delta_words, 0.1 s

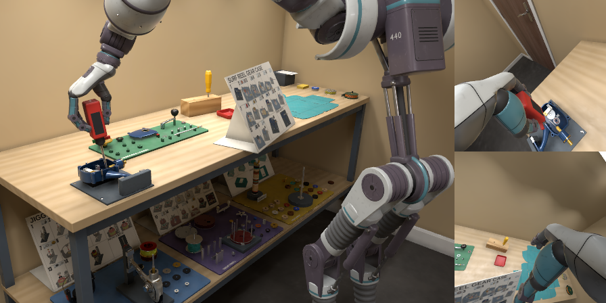R 166 17 1769, 0 100 0, -43 0 90, 119, tips 21 -14 152, 30 130 154, 6 130 155. L -365 382 1163, 15 99 6, 81 -15 56, 36, tips 21 -29 153, 29 -84 154, 5 -85 154. Base. Camera 584, 1 37 93, 100 -3 0

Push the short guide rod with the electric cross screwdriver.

R left 1 down 1t500500500 L left 12 down 1 away 14 tipaway 1 tipright 3 close 15t502467490i500522493m501513495 B500500500
